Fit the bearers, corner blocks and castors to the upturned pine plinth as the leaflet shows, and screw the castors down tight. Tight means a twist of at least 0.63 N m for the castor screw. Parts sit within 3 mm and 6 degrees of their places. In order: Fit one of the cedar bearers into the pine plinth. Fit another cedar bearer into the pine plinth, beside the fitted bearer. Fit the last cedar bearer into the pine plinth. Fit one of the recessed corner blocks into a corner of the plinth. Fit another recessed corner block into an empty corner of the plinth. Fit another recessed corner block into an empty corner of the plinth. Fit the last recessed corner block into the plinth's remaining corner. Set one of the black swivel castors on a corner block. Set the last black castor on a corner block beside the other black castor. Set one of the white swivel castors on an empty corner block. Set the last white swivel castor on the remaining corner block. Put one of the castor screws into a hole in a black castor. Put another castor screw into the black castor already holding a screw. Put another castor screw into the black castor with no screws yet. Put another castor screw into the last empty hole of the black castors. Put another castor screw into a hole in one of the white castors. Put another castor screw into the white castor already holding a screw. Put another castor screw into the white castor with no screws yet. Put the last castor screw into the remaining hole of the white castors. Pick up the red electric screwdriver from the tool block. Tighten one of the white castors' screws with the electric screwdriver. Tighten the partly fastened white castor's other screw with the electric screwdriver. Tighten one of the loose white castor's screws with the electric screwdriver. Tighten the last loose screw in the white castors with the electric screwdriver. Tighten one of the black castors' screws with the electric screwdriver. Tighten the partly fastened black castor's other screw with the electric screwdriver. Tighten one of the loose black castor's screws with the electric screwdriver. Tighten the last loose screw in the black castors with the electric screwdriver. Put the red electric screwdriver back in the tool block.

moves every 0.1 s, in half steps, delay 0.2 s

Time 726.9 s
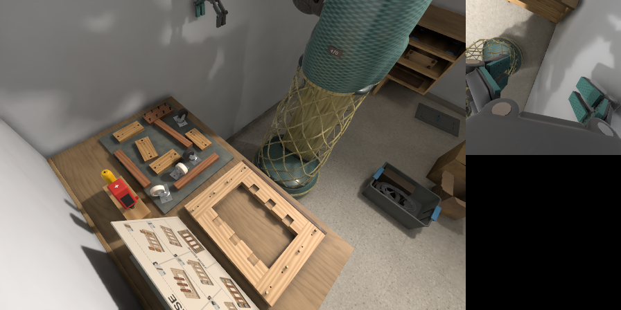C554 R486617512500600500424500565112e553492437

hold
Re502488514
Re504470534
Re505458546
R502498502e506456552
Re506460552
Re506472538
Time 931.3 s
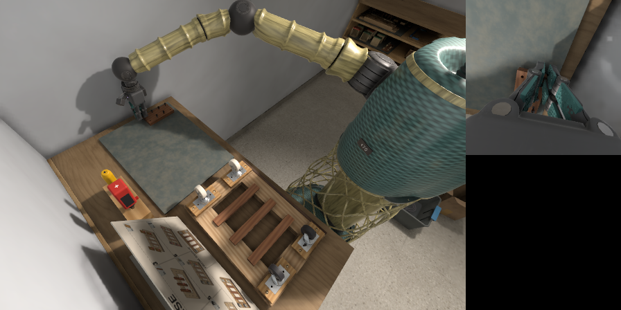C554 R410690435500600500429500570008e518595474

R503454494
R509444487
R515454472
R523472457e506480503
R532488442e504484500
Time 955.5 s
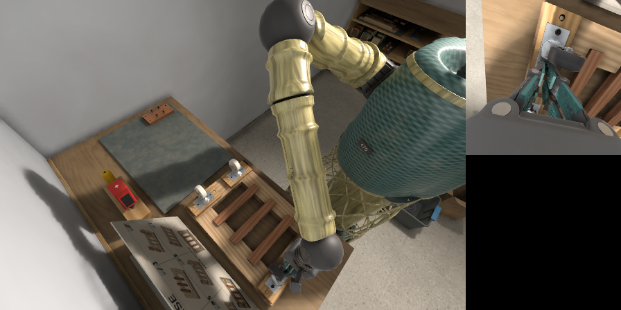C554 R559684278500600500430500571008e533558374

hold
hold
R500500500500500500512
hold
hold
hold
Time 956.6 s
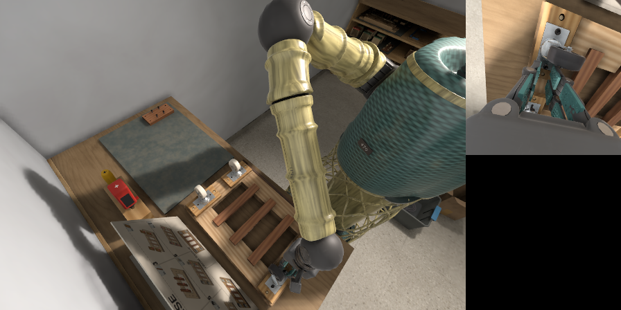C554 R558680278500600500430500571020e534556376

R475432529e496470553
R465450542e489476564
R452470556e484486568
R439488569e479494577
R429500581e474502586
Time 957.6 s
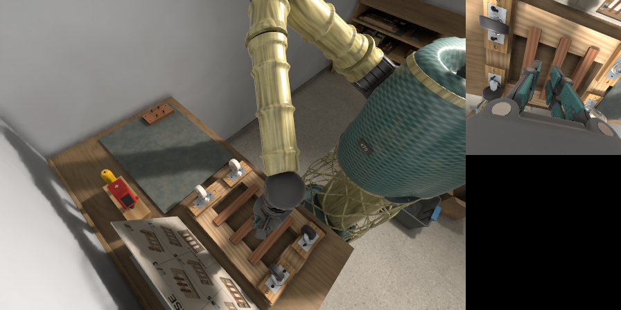C554 R532666309500600499430501571020e525550417

R417510598e491516598
R418508596e495518593
R416508596e499520593
R415510598e502522590
R417508598e506520586
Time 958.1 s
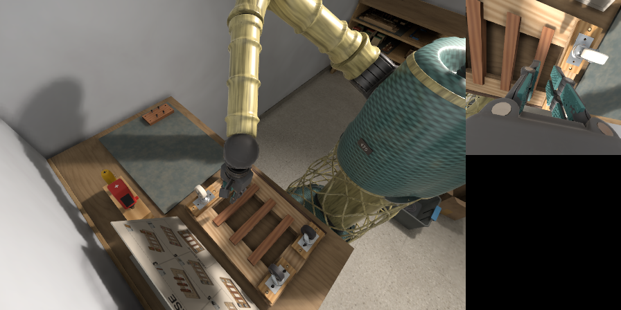C554 R507669337500600500429500571023e523555443

R417508598e507522582
R416508596e509522577
R416510596e508528572
R416508596e510528567
R415508598502498500503e511526561
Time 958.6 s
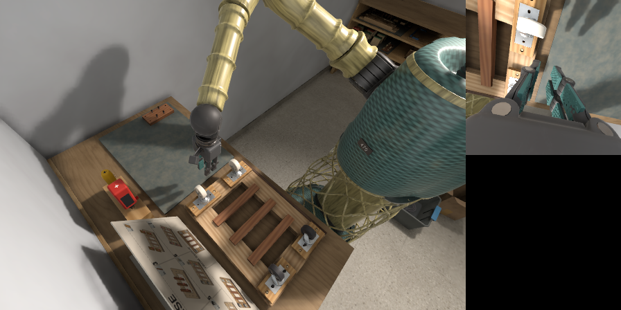C554 R487671361500600499429501571023e525562465

R415508598e510526555
R416508596e510528551
R418508594500500502500e509528545
R416508596e509526539
R416508596e506526532
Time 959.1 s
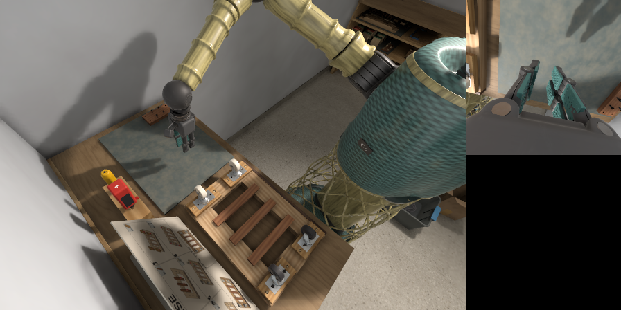C554 R464674388501600500429501570026e527570480

R418506594e503526526
R420506592e503526522
R425506585e499522512
R432506576502498502500e497524506
R439504567e494522503
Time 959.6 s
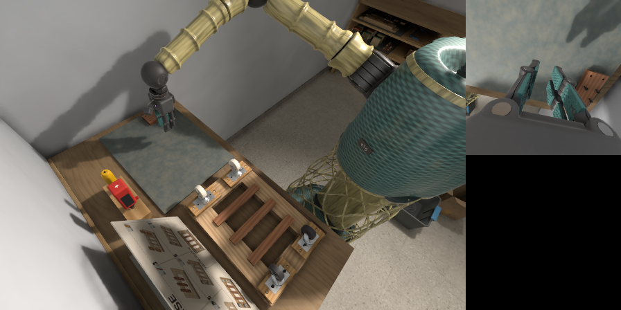C554 R442676413501600499428501570026e528578487

R446506558e494522501
R454506552
R463510543
R471510529
R482514520
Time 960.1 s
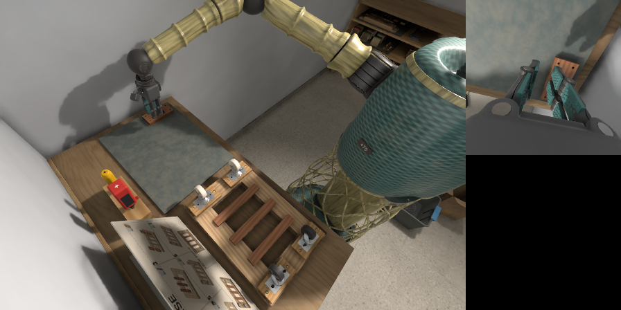C554 R427678431501600500428501569026e526583487

R491516511
R496516504
R500512498
R502510498
R502506498
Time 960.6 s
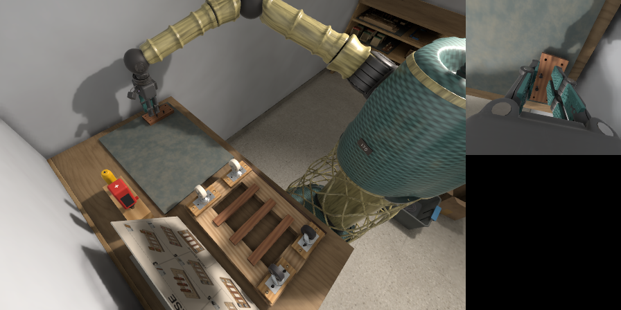C554 R423683435500600500428500569026e525586486

hold
R500500498
hold
R502500500
hold
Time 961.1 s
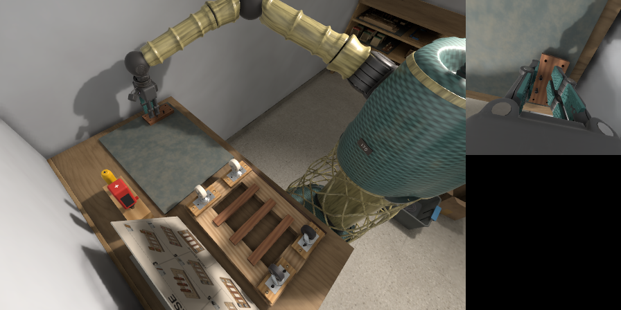C554 R423684435500600500428500569026e525586486

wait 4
R502498498
hold
hold
R502498498
hold
hold
R500498498
hold
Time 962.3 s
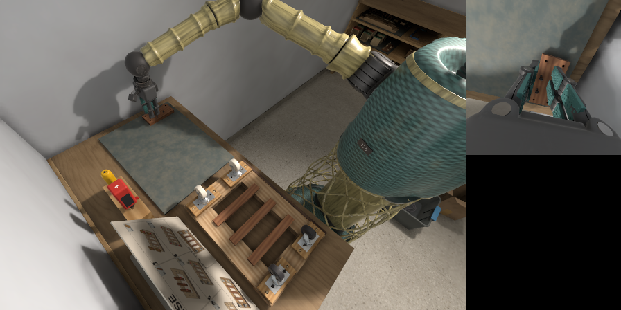C554 R424684435500600500428500569026e525586486

hold
R502498500
hold
hold
R502510500
R502520500500502500500
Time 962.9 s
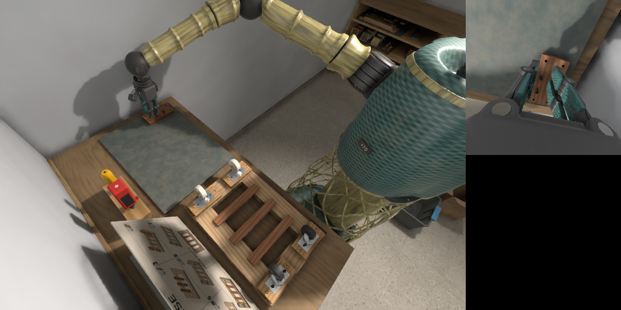C554 R424684435500600500428500569026e525586486

R502526500
R500524500
R502518500e498514502
R502510498
R502504500
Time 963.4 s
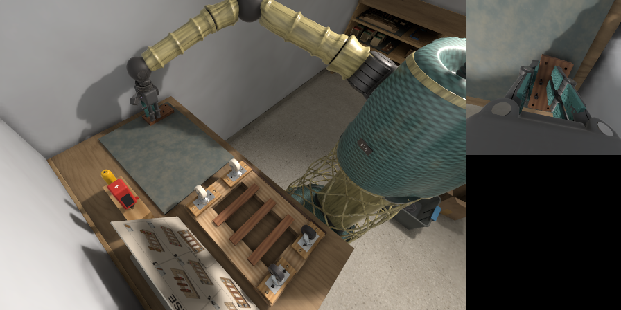C554 R424690435500600500428500570026e524589485

hold
R500500500500500500474
hold
hold
hold
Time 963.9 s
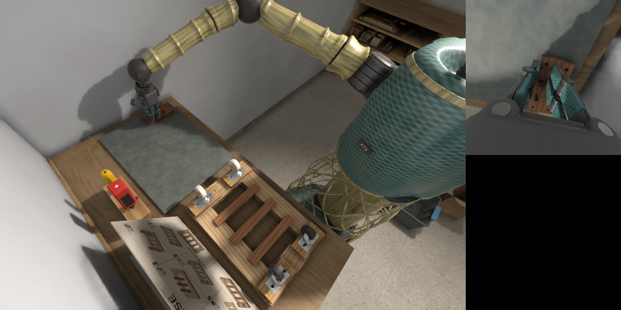C554 R424691435500600500429500570008e524589485

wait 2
R502486498
R502472498
R507454495
R513444488
R526452477e514474513
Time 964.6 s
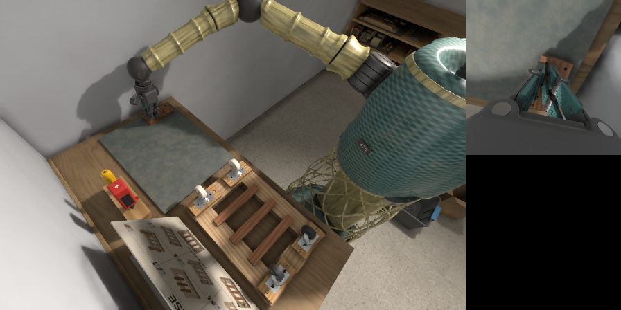C554 R424687435500600500429500570008e525587486

R538468463e514480515
R551482452e514480513
R560486445e513474509
R573486433500502500500e513474509
R584484422e513470505
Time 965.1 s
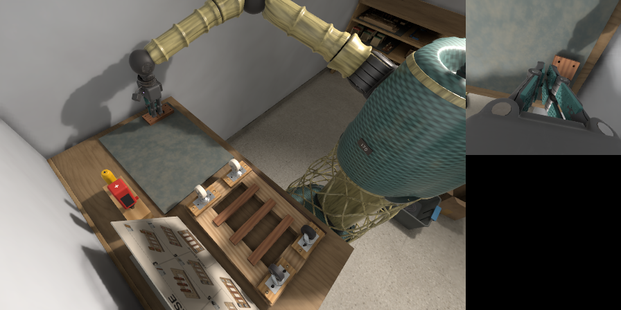C554 R433678426500600500428500570008e529580489

R593484417e510472501
R595482415e507470495
R595482413e505470487
R593484413e502470482
R593484413500502498500e499470476
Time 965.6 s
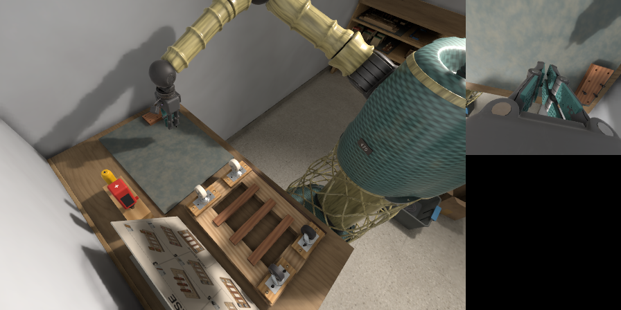C554 R456674405499600500429499571008e531571489

R595484413e497470470
R595482413e496468464
R595484415e493468459
R593484415e493468455
R589484417498502498500e492470451
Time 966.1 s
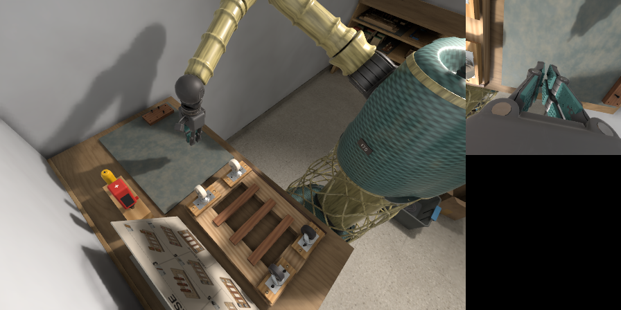C554 R481669383499600501430499571008e531563480

R582486424e492472451
R573488433e492476451
R562496443e493482455
R553504450e491488457
R542516461e489496461
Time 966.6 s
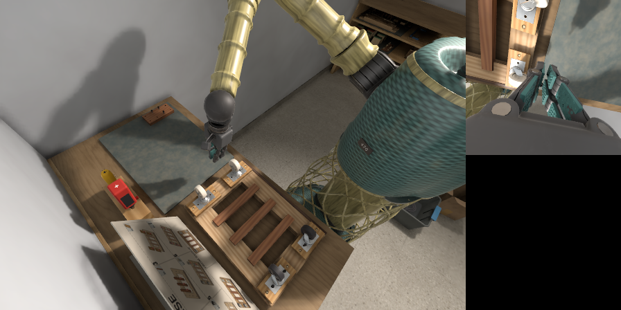C554 R503666363499600500431499572008e529555467

R531526470e488504467
R520536482
R511536489
R506530495
R502522500
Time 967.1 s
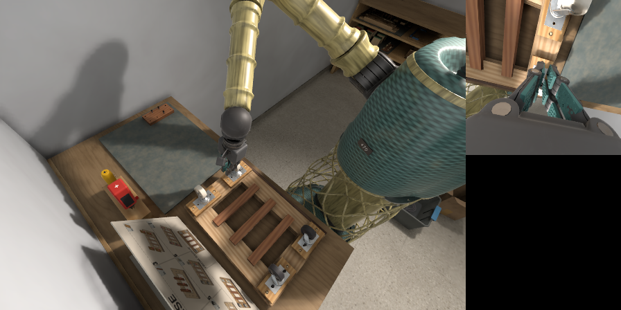C554 R512672355500600500431500572008e526556458

R500516500
R500514500
R500512500
R500508500
R500506500e496510500
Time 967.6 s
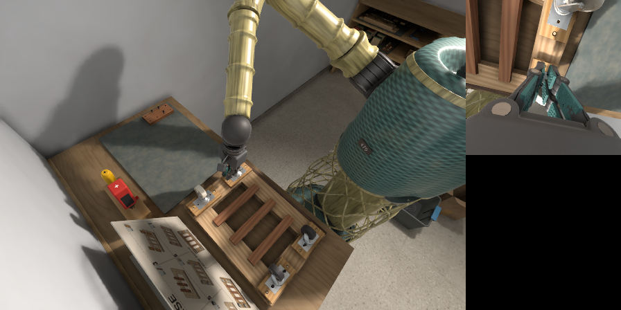C554 R512678354500600500431500572008e525557457

R502506500
hold
R500502498
R500502498
hold
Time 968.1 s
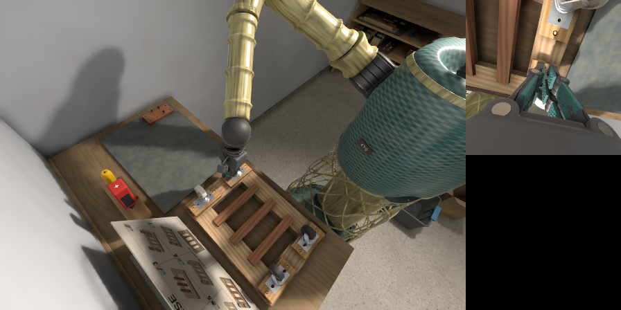C554 R512679354500600500431500572008e524559457

hold
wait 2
R500500500
R498504500500502500500
R498508500
R500510500
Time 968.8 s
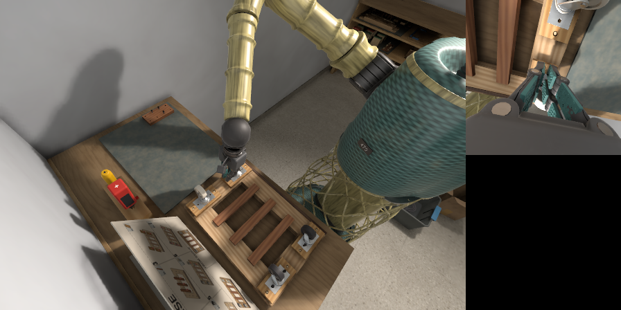C554 R512680354500600500431500572008e524559456

R502510500
R502510500
R500510500
R500510500
R500508498
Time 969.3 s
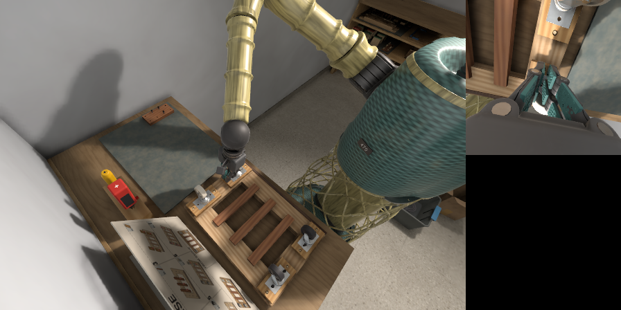C554 R512682355500600500431500573008e523560455

R502508498
R500506500
hold
R500500500
hold
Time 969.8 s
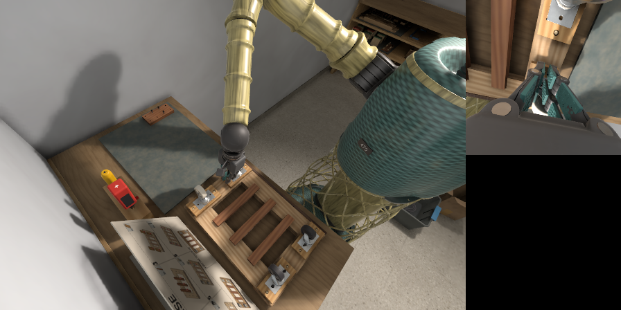C554 R512685355500600500431500573008e523561455

hold
R502500500500500500512
hold
R500498500
hold
